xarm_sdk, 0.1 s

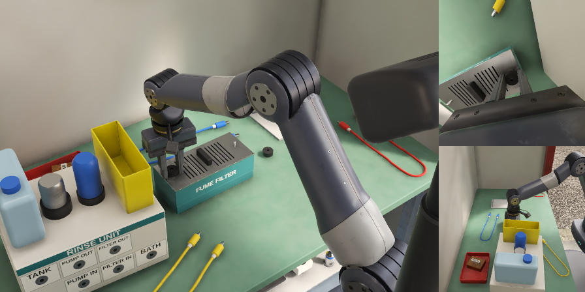R 598 35 96, -1 0 -100, 27 96 0, 27. Base. Camera -229 624 1037, 57 -50 -65, -67 -75 0
arm.set_servo_cartesian([598.0, 35.0, 95.8, -179.8, -0.6, 164.5])
arm.set_gripper_position(207)
base.move(0.0, 0.0, 0.0)

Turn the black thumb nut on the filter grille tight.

arm.set_servo_cartesian([598.0, 34.8, 95.9, -179.7, -0.6, 142.9])
arm.set_gripper_position(2)
